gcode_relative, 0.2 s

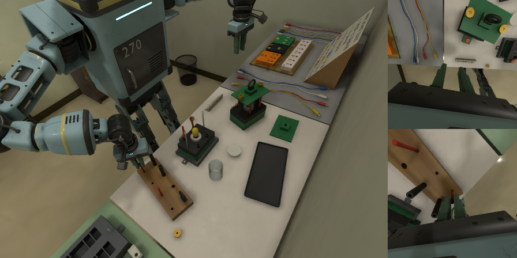R 306 -330 81, 1 0 -100, -63 -77 0, 9. L 385 269 282, 1 0 -100, -17 -99 0, 29. Base. Camera 766 -492 731, -45 48 -75, 80 60 -10

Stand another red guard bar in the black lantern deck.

T1 G91 G1 X0.2 Y0.0 Z0.3 A0.0 B0.0 C0.0 S5.0
